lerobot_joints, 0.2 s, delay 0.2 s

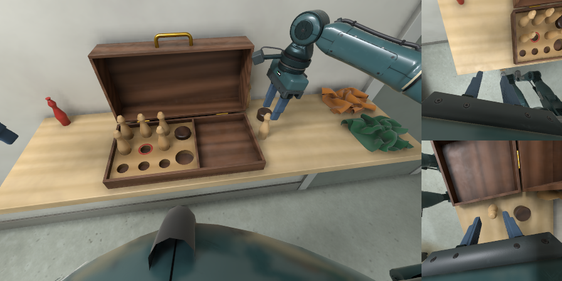R joints 81 48 -74 88 91 -93 -51, 512 -240 966, -1 16 -99, 100 2 -1, 48. L joints 68 72 -44 116 92 -106 21, 402 339 1061, 16 -7 -98, -35 -94 1, 40. Torso joints 387. Base. Head -8 48. Camera 107 -11 1313, 66 -9 -74, -14 -99 0
{"right_j1.pos": 80.5, "right_j2.pos": 47.6, "right_j3.pos": -74.4, "right_j4.pos": 87.9, "right_j5.pos": 91.1, "right_j6.pos": -92.9, "right_j7.pos": -51.5, "right_grip.pos": 43, "left_j1.pos": 68.2, "left_j2.pos": 72.3, "left_j3.pos": -44.0, "left_j4.pos": 116.1, "left_j5.pos": 91.8, "left_j6.pos": -106.0, "left_j7.pos": 20.6, "left_grip.pos": 36, "t1.pos": 387.0, "forward.pos": 0.0, "left.pos": 0.0, "turn_left.pos": 0.0, "pan.pos": -8.0, "tilt.pos": 47.9}

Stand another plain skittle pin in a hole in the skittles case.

{"right_j1.pos": 77.2, "right_j2.pos": 47.7, "right_j3.pos": -75.1, "right_j4.pos": 87.7, "right_j5.pos": 89.3, "right_j6.pos": -89.4, "right_j7.pos": -52.4, "right_grip.pos": 43, "left_j1.pos": 68.2, "left_j2.pos": 72.3, "left_j3.pos": -44.0, "left_j4.pos": 116.1, "left_j5.pos": 91.8, "left_j6.pos": -106.0, "left_j7.pos": 20.7, "left_grip.pos": 36, "t1.pos": 387.0, "forward.pos": -0.1, "left.pos": 0.1, "turn_left.pos": 0.0, "pan.pos": -8.1, "tilt.pos": 47.9}
